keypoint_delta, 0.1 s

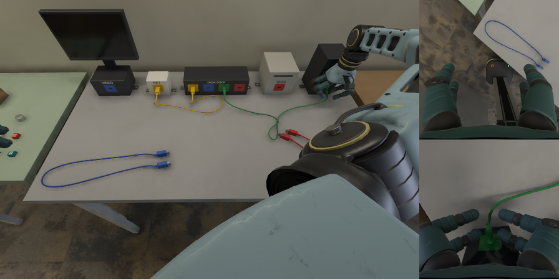R 442 497 544, -1 100 1, -99 -1 12, 25, tips 19 -21 109, 19 20 109, -19 21 109, -19 -21 109. L -414 264 150, 0 100 0, 77 0 64, 112, tips 19 66 131, 19 -66 131, -19 -66 131, -19 66 131. Base. Head -40 55. Camera 526, 0 82 57, 100 0 0

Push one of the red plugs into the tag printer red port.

R497472473494501501503500497t500500500i500501500m500499500r500499500 L500500500 B500500500
